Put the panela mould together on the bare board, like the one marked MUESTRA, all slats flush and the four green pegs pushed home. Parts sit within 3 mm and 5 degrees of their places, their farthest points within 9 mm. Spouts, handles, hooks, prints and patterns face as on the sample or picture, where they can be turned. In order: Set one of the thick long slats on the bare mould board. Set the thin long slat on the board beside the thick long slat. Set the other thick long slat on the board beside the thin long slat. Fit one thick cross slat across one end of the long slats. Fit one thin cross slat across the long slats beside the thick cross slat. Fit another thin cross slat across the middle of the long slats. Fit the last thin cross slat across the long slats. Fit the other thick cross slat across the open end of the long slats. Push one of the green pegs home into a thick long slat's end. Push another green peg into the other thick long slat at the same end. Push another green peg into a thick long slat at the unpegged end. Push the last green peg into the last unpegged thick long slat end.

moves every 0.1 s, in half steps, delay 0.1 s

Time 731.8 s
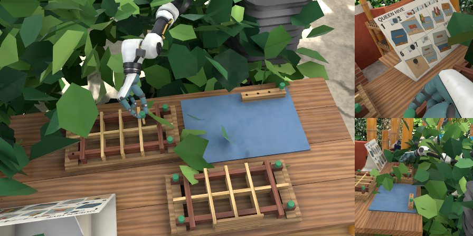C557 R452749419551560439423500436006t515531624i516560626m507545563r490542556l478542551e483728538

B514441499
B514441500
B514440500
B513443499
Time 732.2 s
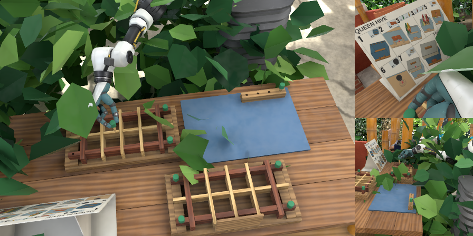C557 R428749410551560439423500436006t515531624i516560626m507545563r490542556l478542551e459728529

B512447499
B512450499
B511455500
B509460500
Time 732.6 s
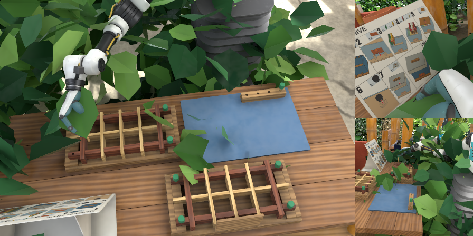C557 R407749403551560438423500436006t515531624i516560626m507545563r490542556l478542551e438728522

B508467500
B506474499
B505480499
B503487500
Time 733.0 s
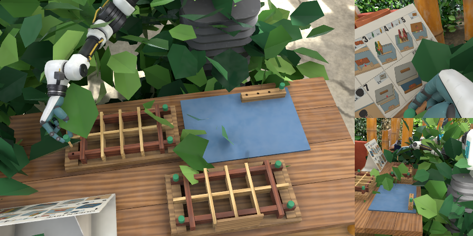C557 R395749399551560438423500436006t515531624i516560626m507545563r490542556l478542551e427728518

hold
hold
hold
hold
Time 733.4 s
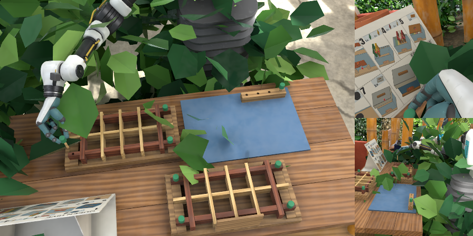C557 R395749399551560438423500436006t515531624i516560626m507545563r490542556l478542551e425728517

hold
hold
hold
hold
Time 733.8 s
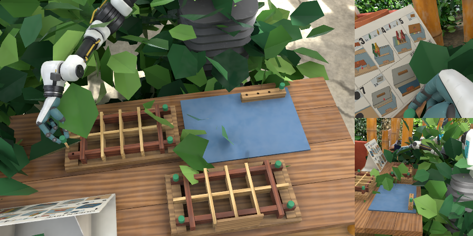C557 R394749399551560438423500436006t515531624i516560626m507545563r490542556l478542551e426728517

hold
hold
hold
R506510500
R510524497
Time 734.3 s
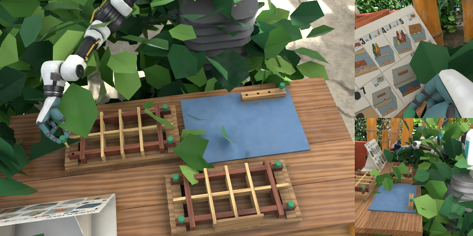C557 R394749399551560438423500436006t515531624i516560626m507545563r490542556l478542551e426728517

R513532494498498501500
R512528495
R507522499
R504514502
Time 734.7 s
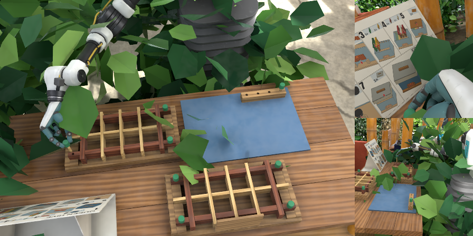C557 R396756397551560439424499435006t515531624i516560626m507545563r490542556l478542551e429731515

R503508503
R504508505
R503508503
R503508503
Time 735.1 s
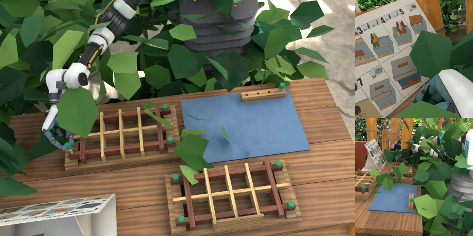C557 R396758397551560438424499435006t516531624i516560626m507545563r490542556l478542551e429731515

R503506503
hold
hold
hold
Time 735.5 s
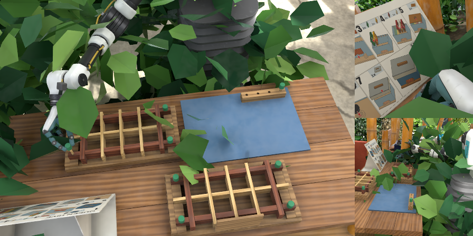C557 R396759397551560438424499435006t516531624i516560626m507545563r490542556l478542551e430731514

R503502503t501519494i503482493r500501500
R503506503t501521493i503479492
R503510503t501522493
R504512505i504479492
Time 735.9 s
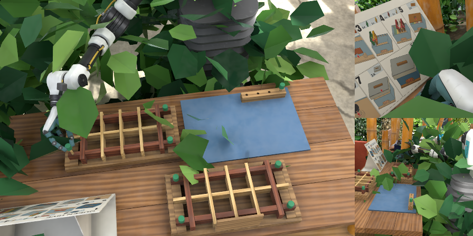C557 R396760397551560438424499435006t517532624i515560625m507545563r490543556l478542551e430731514

R504516505
R503516503
R503516503
R504516502
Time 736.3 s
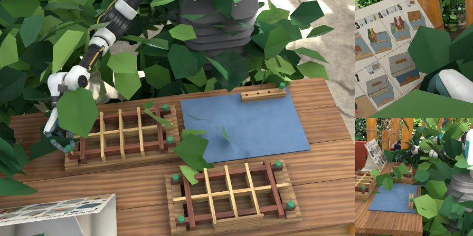C557 R396763397551560438424499435005t518532624i518560626m507545563r490543556l478542551e431732514

R504516502
R504516502
R504516502
R504516505
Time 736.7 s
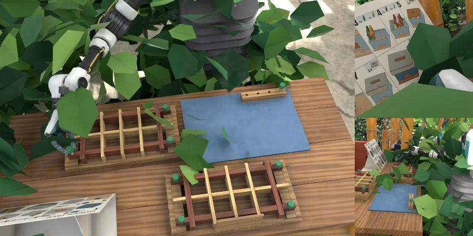C557 R396765397551560438424499435005t518532624i518560626m507545563r490543556l478542551e432732513

R503516503
R503516503
R504514502
R505516503
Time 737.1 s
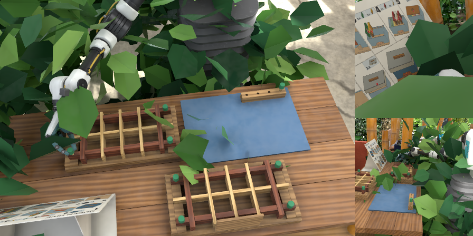C557 R396768397551560438424499435005t518532624i518560626m507545563r490543556l478542551e432732512

R504516502
R503518503
R504516502
R505518503
